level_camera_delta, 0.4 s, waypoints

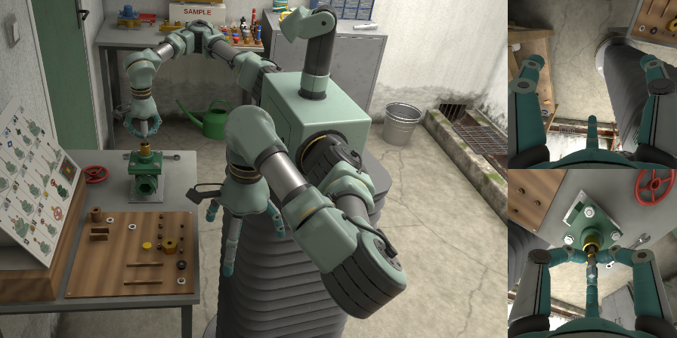R -285 774 1235, 0 100 0, -28 0 96, 15, tips 0 -16 133, 13 7 133, -14 8 132. L 25 601 627, 0 100 0, -73 0 68, 142, tips 0 82 147, 71 -41 147, -71 -41 147. Base. Camera 967, 5 57 82, 100 -9 0

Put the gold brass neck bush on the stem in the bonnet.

R501523500500500500485t500507495i493494495m509493493 B500500500
